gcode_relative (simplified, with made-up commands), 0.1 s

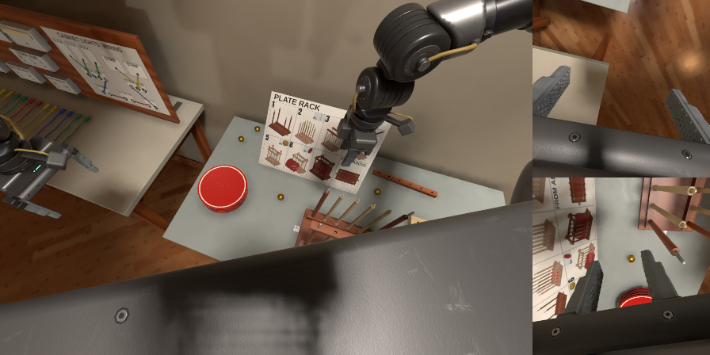R 400 -281 1101, 0 0 -100, -96 26 0, 45. L 402 380 1133, 0 0 -100, -87 50 0, 110. Base. Head -11 61. Camera 114 -12 1572, 47 -9 -88, -18 -98 0

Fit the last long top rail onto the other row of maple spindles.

T1 G91 G1 X0.7 Y-21.7 Z-5.8 A0.0 B0.1 C-1.3 S44.9
